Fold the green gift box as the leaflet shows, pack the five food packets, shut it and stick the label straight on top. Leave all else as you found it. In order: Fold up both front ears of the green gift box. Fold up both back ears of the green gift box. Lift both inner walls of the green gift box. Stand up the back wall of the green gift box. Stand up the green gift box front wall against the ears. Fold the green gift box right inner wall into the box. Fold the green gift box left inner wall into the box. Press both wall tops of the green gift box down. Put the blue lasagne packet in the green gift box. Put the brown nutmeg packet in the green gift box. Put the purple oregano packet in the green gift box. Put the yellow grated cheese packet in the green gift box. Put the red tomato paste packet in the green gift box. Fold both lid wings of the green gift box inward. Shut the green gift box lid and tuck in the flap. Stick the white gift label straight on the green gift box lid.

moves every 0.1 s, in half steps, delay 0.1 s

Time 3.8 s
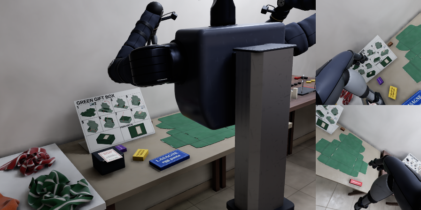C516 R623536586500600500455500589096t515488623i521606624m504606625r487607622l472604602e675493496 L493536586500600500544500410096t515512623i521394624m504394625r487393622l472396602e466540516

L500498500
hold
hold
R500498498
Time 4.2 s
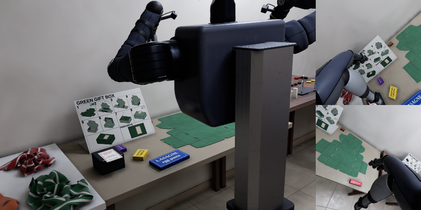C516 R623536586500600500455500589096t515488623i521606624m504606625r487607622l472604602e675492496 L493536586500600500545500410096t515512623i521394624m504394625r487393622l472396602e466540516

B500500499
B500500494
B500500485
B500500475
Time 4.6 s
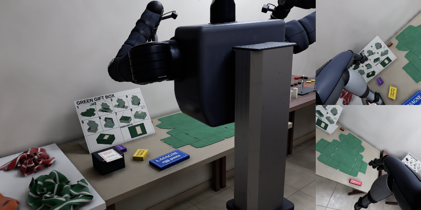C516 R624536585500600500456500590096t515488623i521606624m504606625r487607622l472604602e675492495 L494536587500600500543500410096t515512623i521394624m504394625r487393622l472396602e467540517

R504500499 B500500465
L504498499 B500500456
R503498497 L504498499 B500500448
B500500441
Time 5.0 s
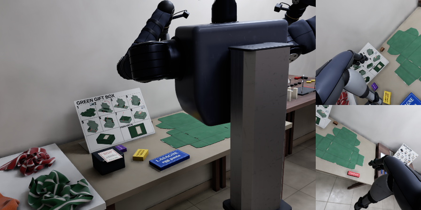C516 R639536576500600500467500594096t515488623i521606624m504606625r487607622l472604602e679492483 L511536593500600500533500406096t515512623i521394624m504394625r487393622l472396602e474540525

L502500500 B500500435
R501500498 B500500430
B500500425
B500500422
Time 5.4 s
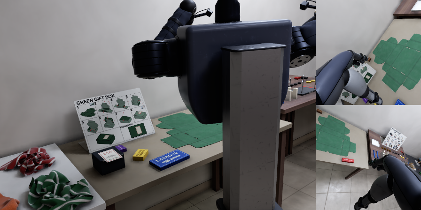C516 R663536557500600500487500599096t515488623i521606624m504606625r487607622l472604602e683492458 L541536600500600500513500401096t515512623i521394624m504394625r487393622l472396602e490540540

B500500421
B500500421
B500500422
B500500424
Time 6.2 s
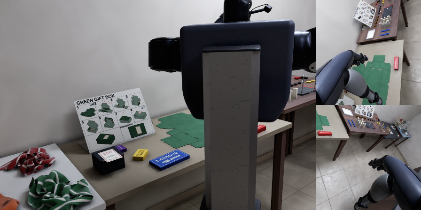C516 R699536498500600500532500595096t515488623i521606624m504606625r487607622l472604602e673492401 L609536591500600500467500405096t515512623i521394624m504394625r487393622l472396602e537540561

B500500453
R499498502 B500500461
L497500503 B500500470
R499500502 B500500480
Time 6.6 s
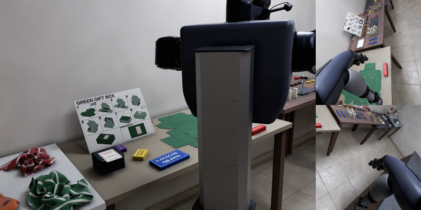C516 R705536478500600500545500589096t515488623i521606624m504606625r487607622l472604602e664492384 L628536583500600500455500411096t515512623i521394624m504394625r487393622l472396602e554540562

B500500490
R497500505 L497500503 B503500498
B509500501
B518500501
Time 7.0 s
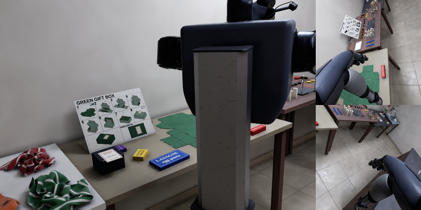C516 R705535475500600500547500588096t515488623i521606624m504606625r487607622l472604602e662492381 L631535581500600500452500412096t515512623i521394624m504394625r487393622l472396602e558540563

B528500500
B537500500
B544500500
B551500500
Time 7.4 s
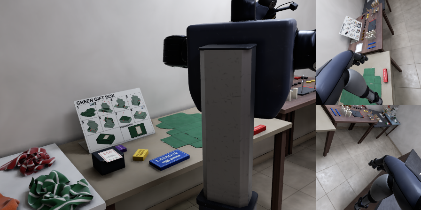C516 R712536487500600500547500588096t515488623i521606624m504606625r487607622l472604602e668492391 L637535593500600500452500412096t515512623i521394624m504394625r487393622l472396602e564540573

B557500500
B561500500
B565500500
B568500500
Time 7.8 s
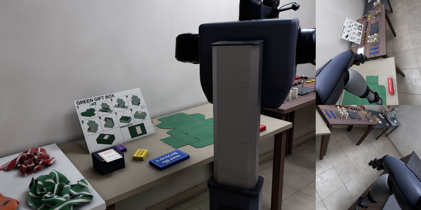C516 R724536510500600500547500588096t515488623i521606624m504606625r487607622l472604602e679492412 L649535616500600500452500412096t515512623i521394624m504394625r487393622l472396602e575540595

B569500500
B568500500
B566500500
L497498497 B563500500
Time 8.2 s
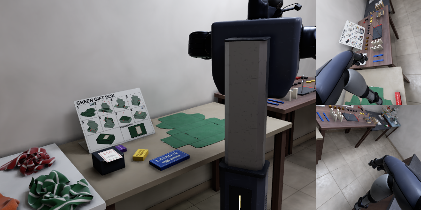C516 R739536537500600500547500588096t515488623i521606624m504606625r487607622l472604602e693492439 L664536643500600500452500412096t515512623i521394624m504394625r487393622l472396602e589540621

B559500500
B554500500
B548500500
B540500500
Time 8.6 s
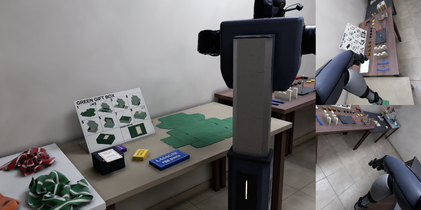C516 R751536559500600500547500588096t515488623i521606624m504606625r487607622l472604602e706492462 L676536665500600500452500412096t515512623i521394624m504394625r487393622l472396602e602540644

B532500500
B523500500
B514500500
B505500501
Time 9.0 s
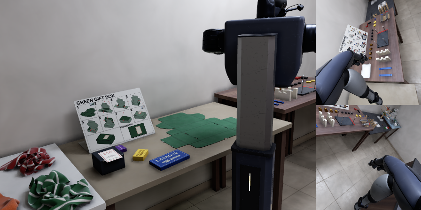C516 R757536571500600500547500588096t515488623i521606624m504606625r487607622l472604602e713492475 L682536677500600499452499412096t515512623i521394624m504394625r487393622l472396602e609540657

B501500506
B499500514
B499500524
L497502505 B500500533
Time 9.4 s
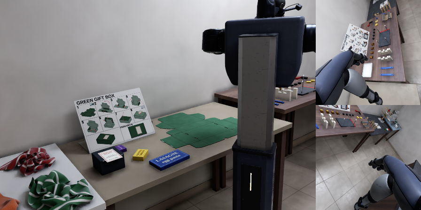C516 R756536574500600500545500589096t515488623i521606624m504606625r487607622l472604602e715492478 L679535678500600500455500411096t515512623i521394624m504394625r487393622l472396602e608540658

R498500507 B501500542
L497502505 B500500550
R499498502 B500500557
L496498499 B500500563
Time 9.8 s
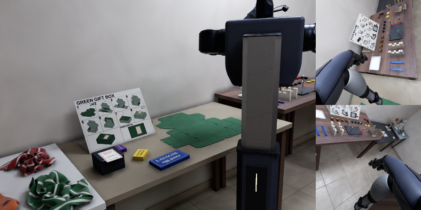C516 R751536595500600500532500595096t515488623i521606624m504606625r487607622l472604602e723492492 L660536687500600500467500405096t515512623i521394624m504394625r487393622l472396602e594540657

B500500568
R499500502 B500500572
B500500576
B500500579
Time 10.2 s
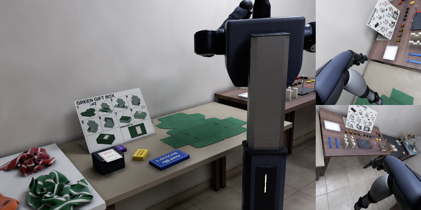C516 R737536624500600500512500599096t515488623i521606624m504606625r487607622l472604602e732492516 L629536695500600500488500401096t515512623i521394624m504394625r487393622l472396602e571540652

B500500580
B500500580
B500500579
B500500577
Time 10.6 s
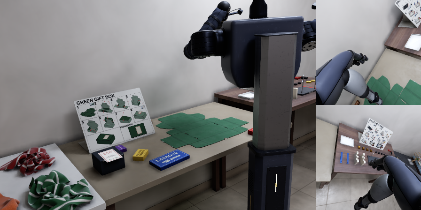C516 R715536653500600500487500599096t515488623i521606624m504606625r487607622l472604602e735492547 L592536695500600500513500401096t515512623i521394624m504394625r487393622l472396602e547540640

B500500574
R500500498 B500500570
B500500565
B500500558
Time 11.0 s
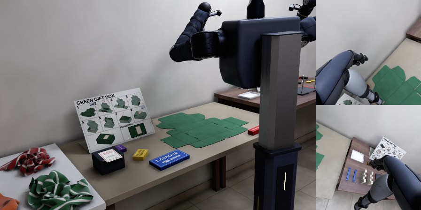C516 R688536674500600500465500594096t515488623i521606624m504606625r487607622l472604602e732492576 L559536688500600500534500406096t515512623i521394624m504394625r487393622l472396602e527540623

B500500551
B500500543
B500500535
R504500499 L504498499 B500500526
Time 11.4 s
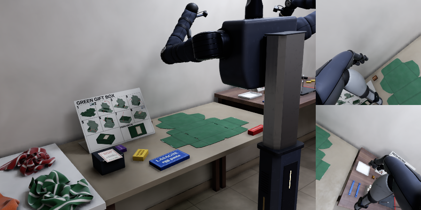C516 R669536684500600500452500588096t515488623i521606624m504606625r487607622l472604602e726492595 L539536679500600500548500412096t515512623i521394624m504394625r487393622l472396602e516540609

B500500517
R503500497 L504500501 B500500508
hold
R502500500
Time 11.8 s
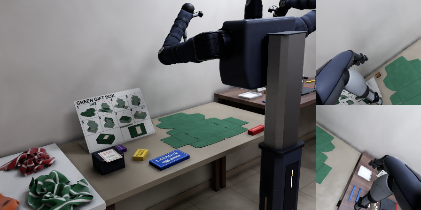C516 R663536686500600500448500585096t515488623i521606624m504606625r487607622l472604602e723492601 L534536676500600500552500414096t515512623i521394624m504394625r487393622l472396602e513540604

hold
hold
hold
hold
L500506498500502500500
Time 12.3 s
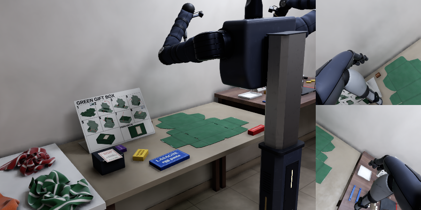C516 R663536686500600500448500585096t515488623i521606624m504606625r487607622l472604602e723492601 L534536676500600500552500414096t515512623i521394624m504394625r487393622l472396602e513540604

L500516498498506499500
L497530495495510497500
L492544494495516495500
L491556490495520495500e493552481
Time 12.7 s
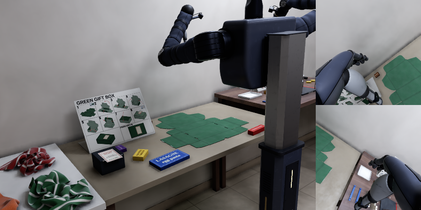C516 R663536686500600500448500586096t515488623i521606624m504606625r487607622l472604602e723492601 L534539675501600498548498412096t515512623i521394624m504394625r487393622l472396602e512542603

L490568484494524493500e494562475
L493578479494528493500e492568467
L494588475494530493500e492574459
L494594467494532491500e494580450
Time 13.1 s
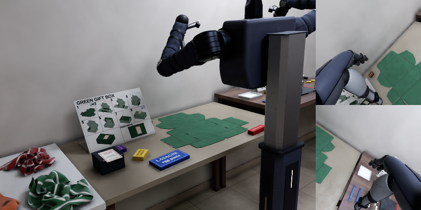C516 R663536686500600500448500586096t515488623i521606624m504606625r487607622l472604602e723492601 L532554672505600493531492405096t515512623i521394624m504394625r487393622l472396602e510555597

L494600458496534491500e493582440
L494602452500534492500e497584431
L497604445502534491500e501584421
L501602436502536493500e506578414
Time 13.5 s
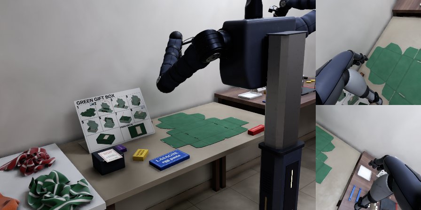C516 R663536686500600500448500586096t515488623i521606624m504606625r487607622l472604602e723492601 L531576663509599489506488401096t515512623i521394624m504394625r487393622l472396602e509573584

L503600429505534495500e508572407
L506594424507532494500e512566400
L509588420507532496500e516558397
L510580417508532498500e517548395
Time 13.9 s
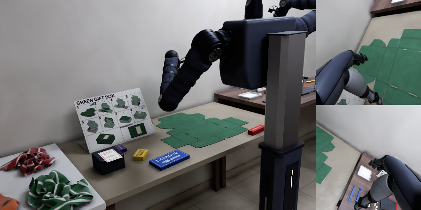C516 R663536686500600500448500586096t515488623i521606624m504606625r487607622l472604602e723492601 L532598648510599490479493402096t515512623i521394624m504394625r487393622l472396602e510590563

L512572417510530498500e517538395
L514562416510526500500e519528394
L515554418510524500500e518518399
L516544422511524501500e518510407
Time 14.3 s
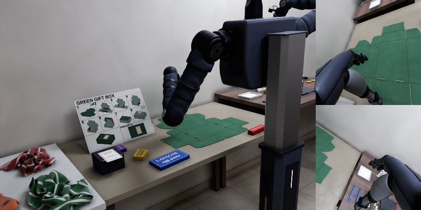C516 R663536686500600500448500586096t515488623i521606624m504606625r487607622l472604602e723492601 L534614630510599496458500409096t515512623i521394624m504394625r487393622l472396602e514599540

L515536428511522501500e518504413
L517530434509520502500e516498422
L517522442507516502500e512494433
L515516451507514502500e510492442
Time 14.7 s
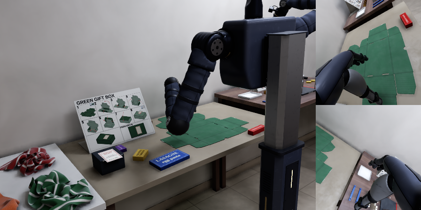C516 R663536686500600500448500586096t515488623i521606624m504606625r487607622l472604602e723492601 L538622614508600503443507418096t515512623i521394624m504394625r487393622l472396602e518600520

L513512460507512502500e509492452
L508508467504510501500e507492463
L507504478502506501500
L505504486502504500500
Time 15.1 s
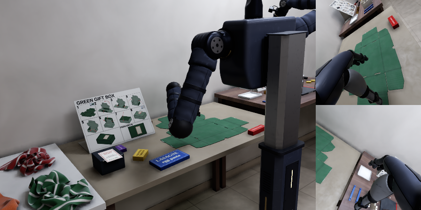C516 R663536686500600500448500586096t515488623i521606624m504606625r487607622l472604602e723492601 L540625605507599507436510424096t515512623i521394624m504394625r487393622l472396602e520598509

hold
L500500500500500500500
hold
L500500500
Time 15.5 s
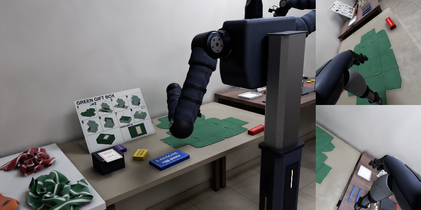C516 R663536686500600500448500586096t515488623i521606624m504606625r487607622l472604602e723492601 L541625604507599508434511425096t515512623i521394624m504394625r487393622l472396602e521597507

hold
Li499500500m500504500
Li498500500m500524497r500516501l500505502
Li496500500m501550480r500543492l502529507
Li495500500m502553457r502561465l506557491
Lm502531458r503545449l507557463
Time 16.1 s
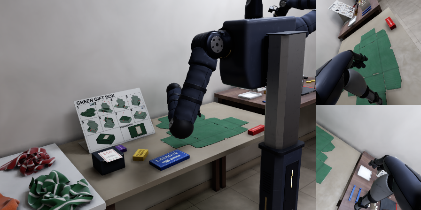C516 R663536686500600500448500586096t515488623i521606624m504606625r487607622l472604602e723492601 L541625603507599508434511425088t515512623i519395624m504424620r487415621l472407607e521597507

Lm501510476r502519460l504530455
Lm500502493l500506469
Lm500501495l500498489
Lr500499496l501499496
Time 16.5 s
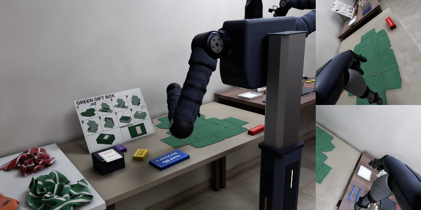C516 R663536686500600500448500586096t515488623i521606624m504606625r487607622l472604602e723492601 L541625603507599508434511425071t515512623i515396624m506456579r490460570l478462564e521597507

Ri499500500m500496500
Ri497500500m500476497r500484501l500495502 Lr500500498
Ri496500500m501450480r500456492l502471507 Lr500500499
Ri496500500m502447456r502439465l506443491
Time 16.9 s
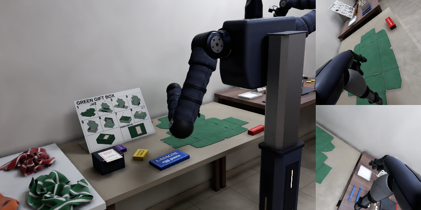C516 R663536686500600500448500586096t515488623i520606624m504597625r487602622l472603603e723492601 L541625603507599508434511425071t515512623i515396624m506456574r490460567l479461560e521597507

Ri497500500m502469458r503455448l507443463
Rm501490476l504470455
Rl500494469
Rm500499495l500502489
